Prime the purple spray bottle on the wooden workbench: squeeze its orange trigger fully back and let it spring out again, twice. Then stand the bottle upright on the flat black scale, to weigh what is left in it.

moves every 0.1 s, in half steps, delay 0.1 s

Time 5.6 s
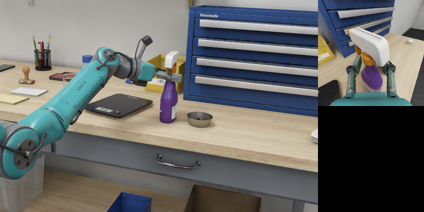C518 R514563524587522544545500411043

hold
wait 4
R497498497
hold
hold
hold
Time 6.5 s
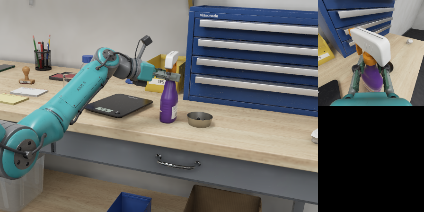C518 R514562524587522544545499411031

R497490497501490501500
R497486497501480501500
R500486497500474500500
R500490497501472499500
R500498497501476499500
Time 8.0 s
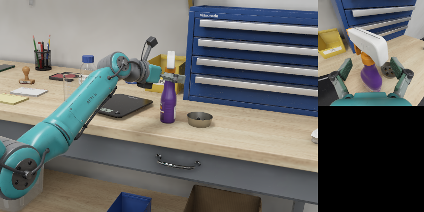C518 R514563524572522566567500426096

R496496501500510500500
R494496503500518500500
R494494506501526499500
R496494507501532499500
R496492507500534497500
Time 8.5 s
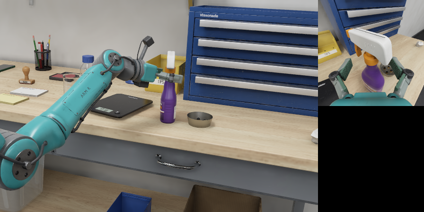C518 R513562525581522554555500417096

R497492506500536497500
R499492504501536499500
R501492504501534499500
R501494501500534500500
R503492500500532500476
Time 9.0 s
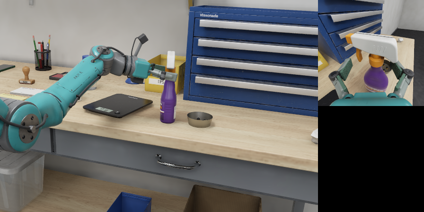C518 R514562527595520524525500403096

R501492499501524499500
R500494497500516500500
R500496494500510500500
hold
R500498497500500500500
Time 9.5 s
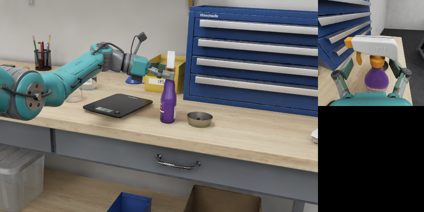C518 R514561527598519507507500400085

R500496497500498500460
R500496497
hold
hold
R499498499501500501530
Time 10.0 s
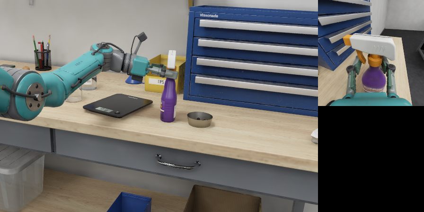C518 R514561527598519508508499400050

hold
hold
hold
hold
hold
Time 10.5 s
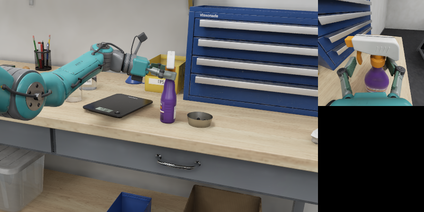C518 R514561528598519508508500400081

R499496496501500499480
R499496499
R499496501
R499494501
hold
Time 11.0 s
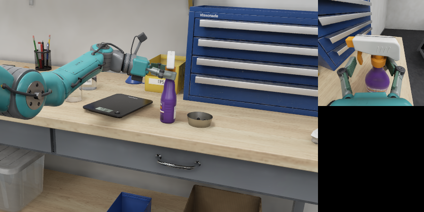C518 R514561528598519508508500400072

hold
R500498497500500500490
R500498497500500500490
R499496499500500500490
R497496497500500500490
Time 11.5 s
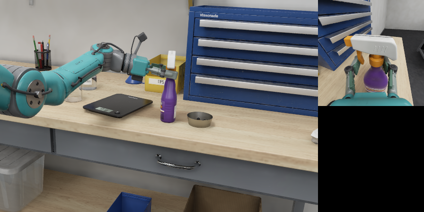C518 R514561528598519508508499400055

R499496496501500501490
R500496497503500500490
R500496497503500500490
R499496499503500500490
R499496496503500500490
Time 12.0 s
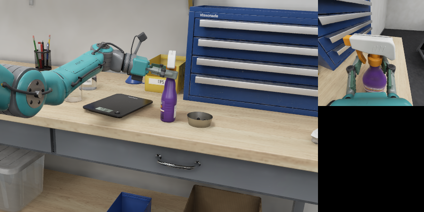C518 R514561528598519507508499400050

hold
R500496497
hold
R499496499501500501540
R499496499503500500540
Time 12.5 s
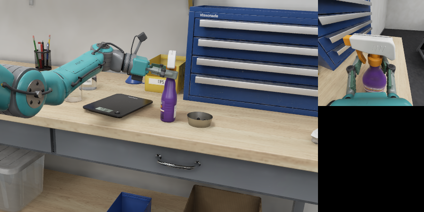C518 R514561528598519507508499400050

R497496497503500500540
R499496496503500500540
R500496497503500500540
R500496497500500500532
R499496496500500500500
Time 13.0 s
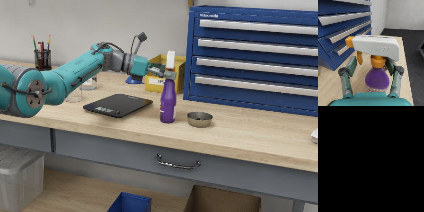C518 R514561528598519508508500400083

hold
hold
hold
hold
hold
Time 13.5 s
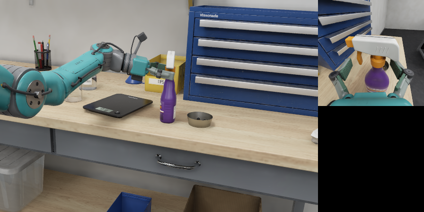C518 R514561528598519508508500400096

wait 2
R499498499500492500500
R496500499500484500500
R494500494501476501500
R492498494500472503500
R492500491499470501500
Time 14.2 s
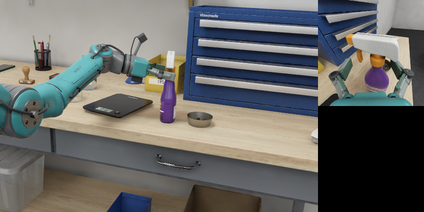C518 R513562528596520521521500402096

R493500490500468500500
R496502487500468500500
R496500487500468500500
R499500487499468501500
R502498487499472501460
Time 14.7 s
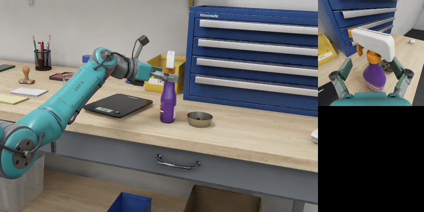C518 R512563526585522549550500413096

R502498490501478501460
R500500492501484501460
R500496494500492500460
hold
hold
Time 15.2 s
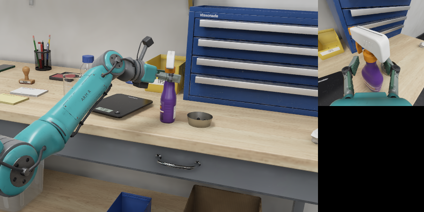C518 R512563524576523561563500422055

R500498497500500500464
hold
hold
hold
hold
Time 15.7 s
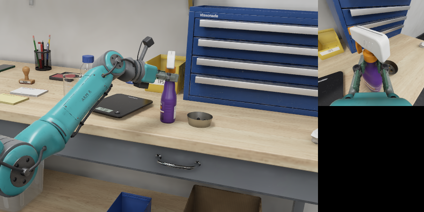C518 R512563524576523561563500422027

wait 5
R497496500
hold
hold
hold
R499468499
R494444500
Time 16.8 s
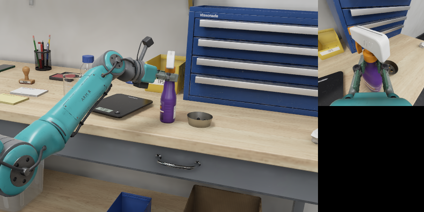C518 R512563524576523561562499422027

R476432512
R453440529
R433456543
R421476551
R414488555
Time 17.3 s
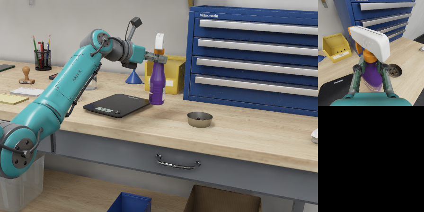C518 R501550532576523561562500422027

R414492555
R417496552
R423498550
R429502544
R440510536
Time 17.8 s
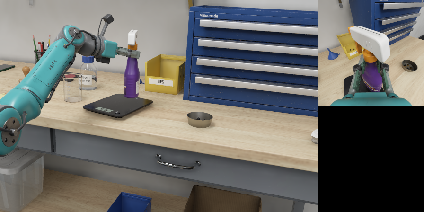C518 R478550547576523561562500422027

R464520521
R486528505
R496518499
hold
hold
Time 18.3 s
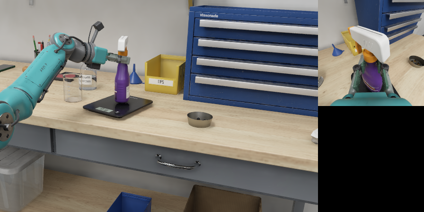C518 R471556552576523561563500422027

R500494497501500499500
hold
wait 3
R499494496
R500494494
hold
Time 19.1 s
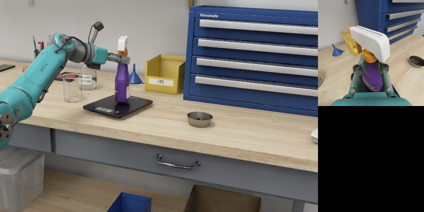C518 R472556552576522561563500422027

hold
hold
R497502497
R497510497
R500510497
R500504497
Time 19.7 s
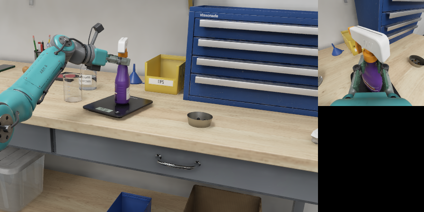C518 R472558552576522561563500422027

hold
hold
R500494497
hold
hold
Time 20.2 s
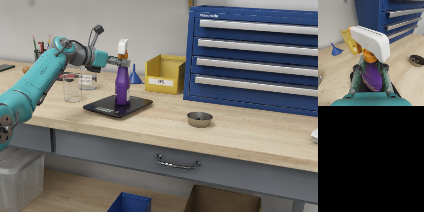C518 R472559552576522561563500422027

hold
R499496496500500500522
hold
hold
R499496499
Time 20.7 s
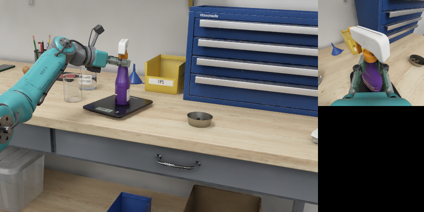C518 R472559551576522561563500422027

hold
hold
hold
hold
R492496491
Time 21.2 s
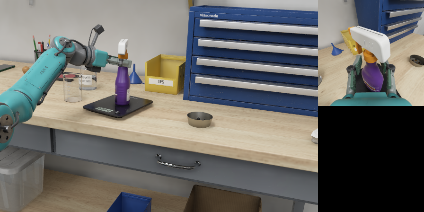C518 R472558552576522561563500422049

R476494478
R462488467500500500540
R450480457500500500540
R444470454500502500540
R446460455500502500540
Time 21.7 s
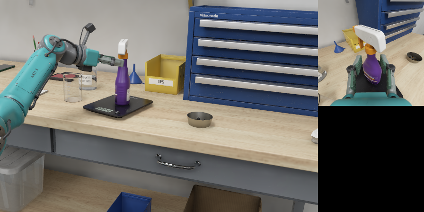C518 R464556545576523561563500422052

R454456461501500499531
R465462470
R478474480500502500500
R490486490
hold
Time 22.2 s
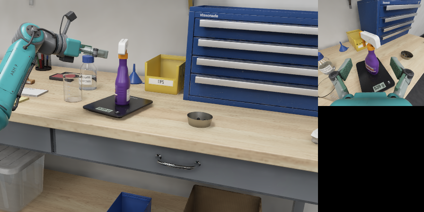C518 R453548536576522561563500422096

hold
hold
hold
hold
hold
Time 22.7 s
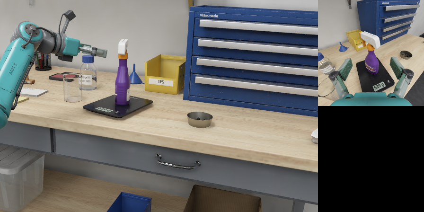C518 R453547536576522561562500422096

hold
hold
hold
hold
hold
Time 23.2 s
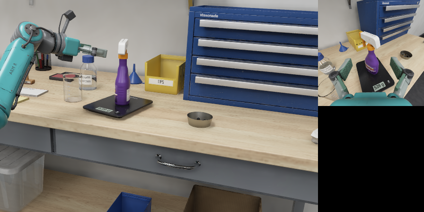C518 R453547536576522561562500422096

done
